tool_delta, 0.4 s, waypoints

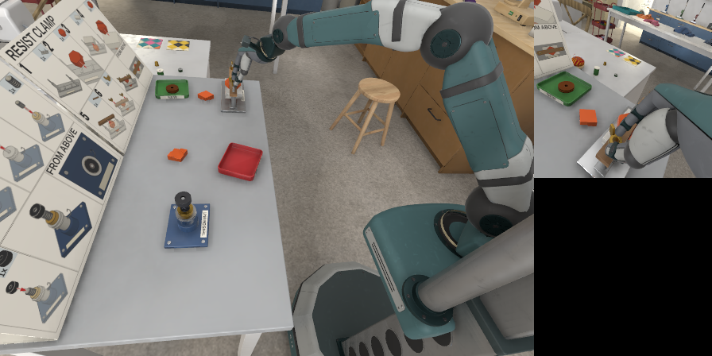R -50 431 768, -40 91 -13, -31 0 95, 5, tips 15 32 124, 16 59 126, 7 44 63. Base. Camera 539, 9 75 65, 99 -11 0

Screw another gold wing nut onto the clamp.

R498499507501499498495t501511497i502491497m500500500 B500500500
